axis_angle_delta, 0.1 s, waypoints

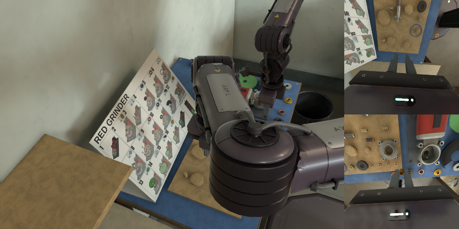R 359 -115 88, -1 -1 -100, 0 -100 1, 13. L 440 189 204, 0 0 -100, -100 0 0, 20. Base. Camera 268 613 898, 36 -55 -75, -90 -43 -12

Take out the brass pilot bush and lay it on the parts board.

right position: -1.3 2.7 -4.5; rotation: 0.65 -0.58 -0.49 0.5; gripper: 0.0
left position: 0.0 0.1 0.0; rotation: 0.92 0.39 -0.05 0.5
base: 0.0 0.0 0.0
